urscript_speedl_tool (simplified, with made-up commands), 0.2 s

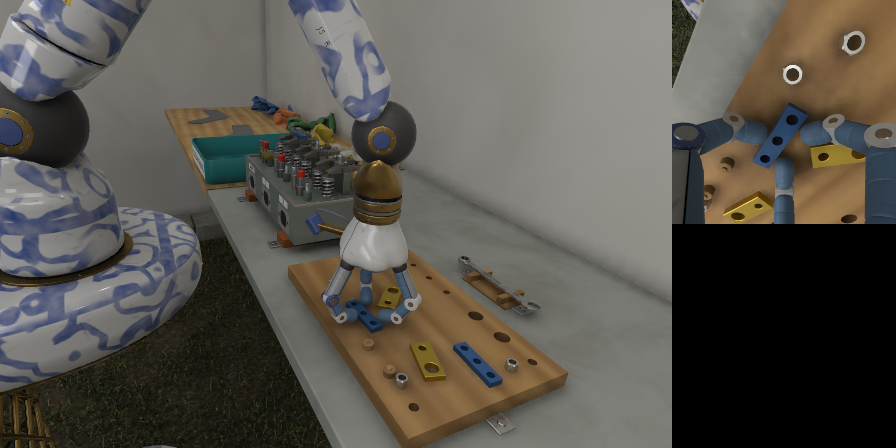R 58 351 478, -1 100 0, 87 1 50, 33, tips 0 -25 133, 21 12 133, -21 13 133. Base. Camera 354, 2 41 91, 100 -4 0

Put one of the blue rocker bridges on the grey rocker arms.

speedl(in_tool([0.003, 0.001, 0.017, 0.00, 0.00, 0.00]), a=5)
rq_move(194)
set_thumb([0.000, 0.000, 0.000])
set_index([0.000, 0.000, 0.000])
set_middle([0.000, 0.000, 0.000])
set_base([0.000, 0.000, 0.00])
